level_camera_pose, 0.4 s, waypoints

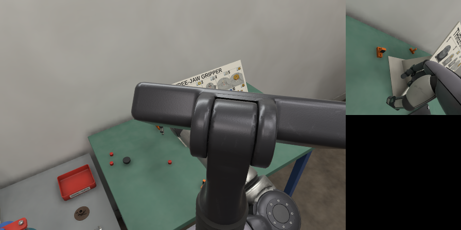R -75 743 802, 1 100 -1, 30 0 96, 30, tips 13 10 104, 13 69 105, 5 36 63, -8 34 55. Base. Camera 1721, -3 64 77, 100 5 0
R481686450501600499530500596030t500500500i500500500m500500500r500500500 B500500500

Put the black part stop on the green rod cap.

R459692445500600500473500596030m500500499
